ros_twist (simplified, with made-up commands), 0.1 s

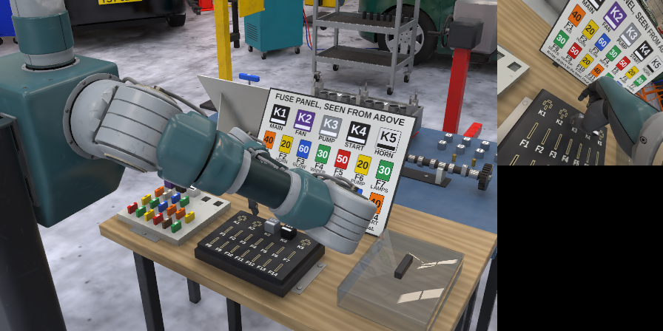R 487 -64 948, -1 -1 -100, 100 -1 -1, 23, tips 15 20 124, 15 73 125, 7 43 70, -10 41 61, -22 40 55. Base. Camera -364 -674 1610, 70 53 -47, 59 -81 -4

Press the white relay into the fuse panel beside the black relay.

twist: {linear: {x: 0.030, y: 0.232, z: 0.002}, angular: {x: 0.06, y: -0.02, z: 0.04}}
gripper: {position: 0.023}
thumb: {thumb_x: 0.000, thumb_y: 0.000, thumb_z: 0.000}
index: {index_x: 0.000, index_y: 0.000, index_z: 0.000}
middle: {middle_x: 0.000, middle_y: 0.000, middle_z: 0.000}
ring: {ring_x: 0.000, ring_y: 0.000, ring_z: 0.000}
little: {little_x: 0.000, little_y: 0.000, little_z: 0.000}
cmd_vel: {linear: {x: 0.000, y: 0.000}, angular: {z: 0.00}}
